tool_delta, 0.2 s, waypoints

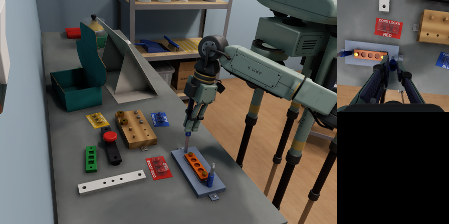R 101 484 743, -16 98 -8, -47 0 88, 16. Base. Camera 611, 4 51 86, 100 -7 0

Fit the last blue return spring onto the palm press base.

R497500519500500500493 B500500500
